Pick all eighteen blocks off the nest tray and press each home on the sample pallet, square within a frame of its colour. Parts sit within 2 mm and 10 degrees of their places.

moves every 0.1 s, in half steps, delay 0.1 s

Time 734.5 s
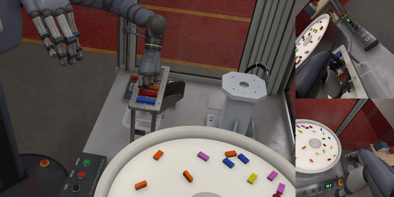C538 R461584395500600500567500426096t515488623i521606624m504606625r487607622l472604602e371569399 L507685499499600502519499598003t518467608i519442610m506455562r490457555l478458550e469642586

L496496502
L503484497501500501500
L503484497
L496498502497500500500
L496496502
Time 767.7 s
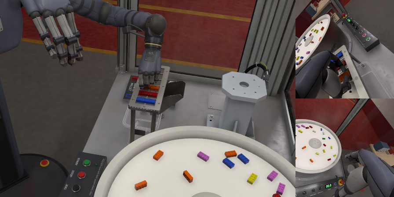C538 R461584395500600500567500426096t515488623i521606624m504606625r487607622l472604602e371569399 L507684498500600501519499598004t518467609i518443611m506455563r490457556l478458551e465654580

L492502503496500496500
L497492500499500499500
L503484497504500504500
L499492499501500501500
L492502503496500496500
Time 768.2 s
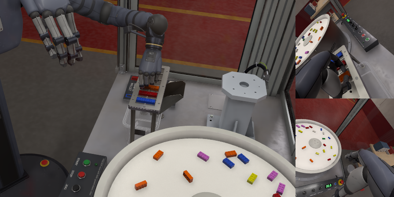C538 R461584395500600500567500426096t515488623i521606624m504606625r487607622l472604602e371569399 L507684498498600502519499598004t519467609i518443611m506455563r490457556l478458551e466653579

L497492500499500499500
L503484497504500504500
L497492500501500501500
L492502503497498495500
L497492500500500497500
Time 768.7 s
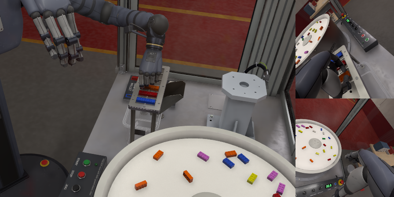C538 R461584395500600500567500426096t515488623i521606624m504606625r487607622l472604602e371569399 L507684498498600501519499598004t519467609i518443611m506455563r490457556l478458551e466653579

L503484497504500504500
L499492499501500501500
L492502503496500496500
L497492500499500499500
L503484497504500504500
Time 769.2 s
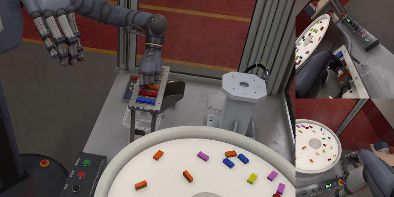C538 R461584395500600500567500426096t515488623i521606624m504606625r487607622l472604602e371569399 L507684498500600500519500598004t519467609i518442611m506455563r490457556l478458551e465653580

L497492500501500501500
L492502503496498496500
L497492500499500499500
L503484497504500504500
L497492500501500501500
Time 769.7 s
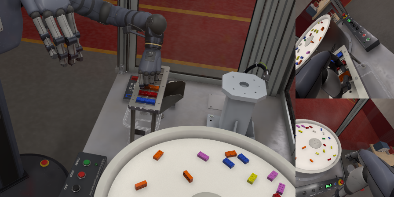C538 R461584395500600500567500426096t515488623i521606624m504606625r487607622l472604602e371569399 L507684498500600500519500598004t518467609i518443611m506455563r490457556l478458551e465653580

L492502503497500495500
L497494500500500497500
L503484497504500504500
L497492500501500501500
L492502503496500496500
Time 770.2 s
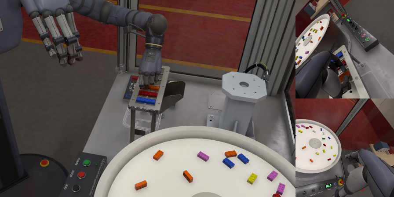C538 R461584395500600500567500426096t515488623i521606624m504606625r487607622l472604602e371569399 L507684498499600502519498598004t519467609i518443611m506455563r490457556l478458551e467653579

L497494500499500499500
L503484497504500504500
L497492500501500501500
L492502503496498496500
L497494500499500499500
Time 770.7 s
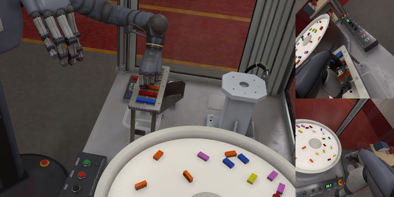C538 R461584395500600500567500426096t515488623i521606624m504606625r487607622l472604602e371569399 L507684498499600501519499598004t519467609i518443611m506455563r490457556l478458551e466653580

L503484497504500504500
L497494500501500501500
L492502503497500495500e488500513
L496494499500500497500e500492506
L503484497504500504500
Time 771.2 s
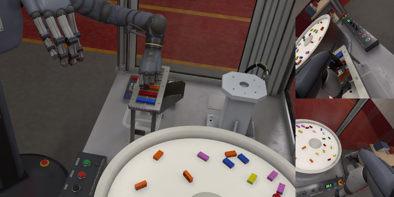C538 R461584395500600500567500426096t515488623i521606624m504606625r487607622l472604602e371569399 L507684498500600500519500598004t519467609i518442611m506455563r490457556l478458551e465653581

L499494499500500503500
L490502502496500496500
L496494499499500499500
L503484497504500504500
L499494499501500501500
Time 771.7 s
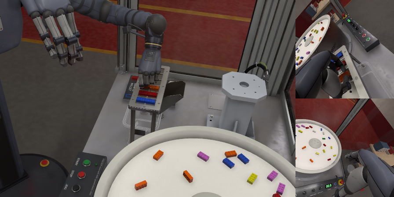C538 R461584395500600500567500426096t515488623i521606624m504606625r487607622l472604602e371569399 L507684498500600500519500598004t519467609i518443611m506455563r490457556l478458551e466652581

L490502502497500495500
L496494499499500499500
L503484497503500505500
L499494499501500501500
L490502502497498495500
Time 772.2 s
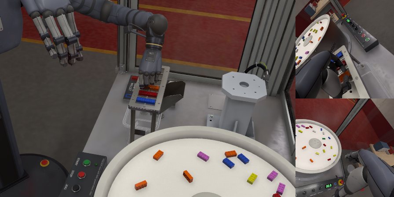C538 R461584395500600500567500426096t515488623i521606624m504606625r487607622l472604602e371569399 L507684498498600501519499598003t519467609i518443611m506455563r490457556l478458551e467652580

L496494499499498499500
L503484497503500505500
L499494499501502501500
L492502500497500495500
L496494499500500497500
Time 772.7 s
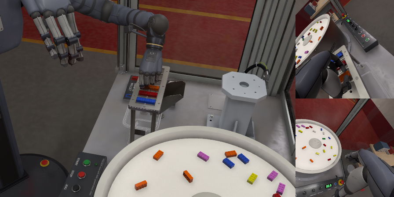C538 R461584395500600500567500426096t515488623i521606624m504606625r487607622l472604602e371569399 L507684498498600501519499598004t519467609i518443611m506455563r490457556l478458551e467652580

L503486497503500505500
L499494499501500501500
L490502502497500495500
L497494500499500499500
L503486497503500505500
